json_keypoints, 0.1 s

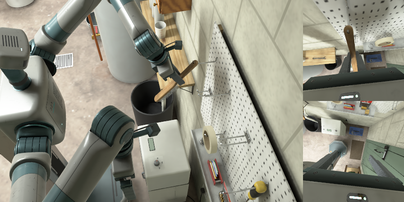R 397 -422 532, 0 0 -100, 0 -100 0, 128. L 638 -31 401, 46 4 -89, 4 -100 -3, 19. Camera 453 -726 1308, 5 56 -83, 98 -17 -5
{"right": {"points": [397.2, -421.8, 651.7, 397.0, -347.6, 531.8, 397.1, -495.6, 531.6]}, "left": {"points": [583.3, -36.1, 507.8, 638.9, -50.5, 400.6, 637.4, -11.6, 401.7]}}

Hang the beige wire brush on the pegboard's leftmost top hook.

{"right": {"points": [398.0, -421.7, 651.5, 397.9, -347.6, 531.6, 398.0, -495.6, 531.5]}, "left": {"points": [585.5, -35.4, 488.0, 657.4, -40.7, 391.5, 656.5, -19.5, 391.9]}}
